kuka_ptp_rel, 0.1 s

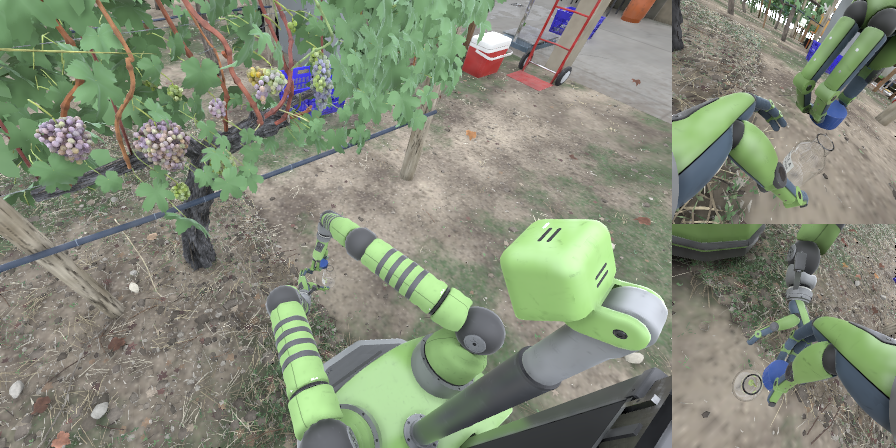R joints -18 91 -54 56 -114 -69 36, 708 -180 199, 8 -21 -97, -38 90 -22, 47, tips 15 10 146, 23 71 144, 6 71 144. L joints -10 101 -6 70 154 45 -120, 678 -142 113, 11 -81 -57, -99 -13 0, 103, tips 15 18 143, 23 -99 143, 6 -100 144. Torso joints 26. Camera 29 299 1438, 51 -40 -76, -56 -83 6

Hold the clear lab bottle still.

R: GRIP(31.6)
L: PTP_REL {A1 0.00, A2 0.23, A3 0.00, A4 -0.31, A5 0.00, A6 -0.08, A7 0.03}
L: GRIP(102.9)
